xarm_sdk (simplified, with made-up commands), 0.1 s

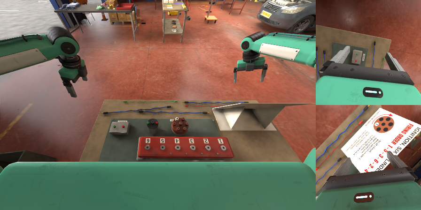R 628 -537 298, -29 -35 -89, -42 -79 44, 110. L 518 386 351, -3 30 -95, 100 1 -3, 110. Base. Head 0 53. Camera 131 0 708, 60 0 -80, 0 -100 0
right.set_servo_cartesian([627.6, -536.5, 298.3, 153.6, 4.6, -30.1])
right.set_gripper_position(850)
left.set_servo_cartesian([518.4, 386.0, 350.6, -178.4, -17.3, 89.9])
left.set_gripper_position(850)
base.move(0.0, 0.0, 0.0)
head.move(0.0, 52.7)

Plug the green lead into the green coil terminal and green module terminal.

right.set_servo_cartesian([622.2, -529.3, 307.2, 149.9, 7.7, -34.0])
left.set_servo_cartesian([518.3, 386.1, 350.6, -178.3, -17.3, 89.9])
base.move(0.2, 0.1, 0.0)
